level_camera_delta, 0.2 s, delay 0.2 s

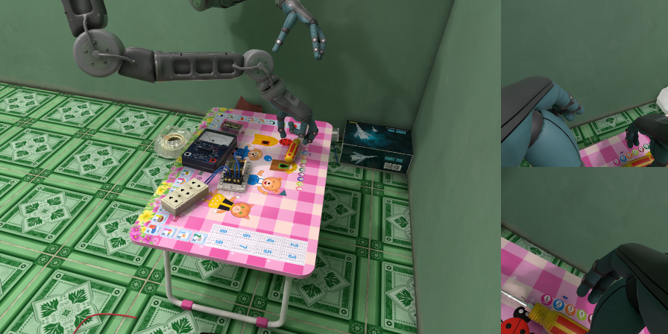R 133 569 877, 2 100 5, 95 -1 -32, 46, tips 15 16 124, 24 77 125, 6 78 125, -10 40 66. L 136 394 1029, -18 85 -49, -94 1 35, 96, tips 15 12 123, 21 -106 124, 4 -106 125, -13 -107 122. Base. Camera 924, 2 61 79, 100 -3 0

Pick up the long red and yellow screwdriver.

R504535499500500500501t500500500i500501500m500500500r500500500 L500500500 B500500500
